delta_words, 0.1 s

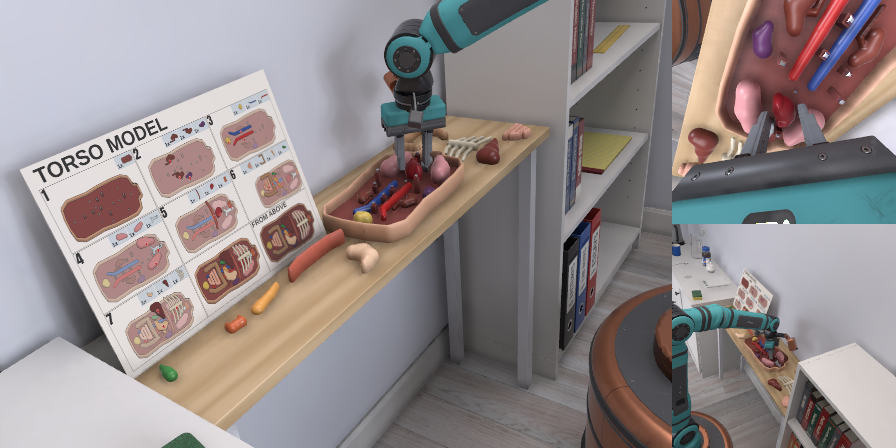R 88 489 1145, -4 99 15, -98 -2 -18, 39. Camera 1292, -6 47 88, 99 13 0

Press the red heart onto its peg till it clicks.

R left 1 up 11 near 2 tipnear 8 cw 5 tipright 2
